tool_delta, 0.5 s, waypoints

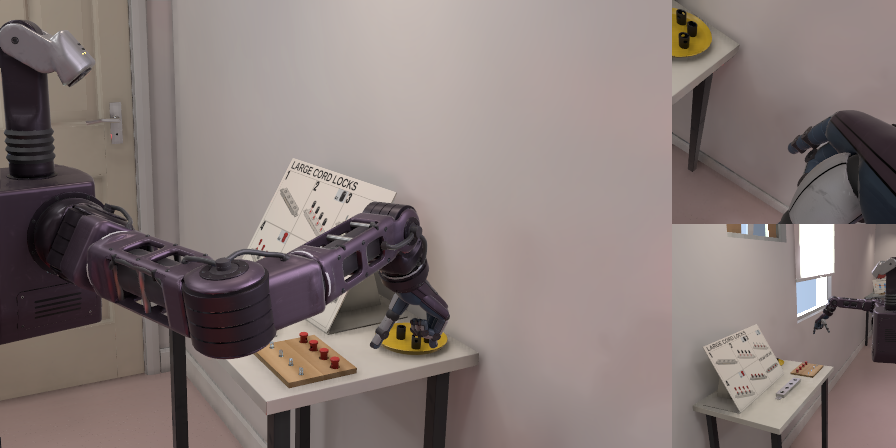R 108 438 1018, -24 97 8, 87 18 46, 61, tips 13 -11 103, 13 89 104, 5 37 62, -8 34 56, -18 32 50. Base. Camera 583, 1 25 97, 100 -2 0

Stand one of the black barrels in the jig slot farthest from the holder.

R648600558489485508499t500500500i500500500m500499501r500500500l500500500 B500500500
